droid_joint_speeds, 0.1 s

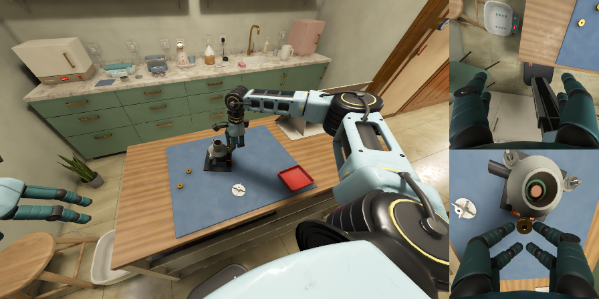R joints 95 55 -102 91 -88 81 -132, 516 -297 118, 1 0 -100, 98 -22 1, 27, tips 18 -22 130, 19 22 132, -19 11 127, -19 -10 128. L joints 130 63 -104 126 -62 97 -27, 352 213 296, 0 0 -100, 0 -100 0, 112, tips 19 66 131, 19 -66 131, -19 -66 131, -19 66 131. Torso joints 744. Base. Head -28 47. Camera 124 -38 584, 60 -33 -73, -47 -88 0

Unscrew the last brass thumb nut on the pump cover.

[0.15, 0.01, -0.16, 0.13, 0.05, -0.02, 1.96, 0.74, 0.000, 0.000, 0.000, 0.000, 0.000, 0.000, 0.000, 0.045, 0.010, 0.000, -0.055, 0.010, 0.02, -0.01, 0.02, -0.03, 0.03, 0.02, 0.00, 0.00, 0.000, 0.000, 0.000, 0.000, 0.000, 0.000, 0.000, 0.000, 0.000, 0.000, 0.000, 0.000, -0.012, 0.000, 0.000, 0.00, 0.00, 0.00]
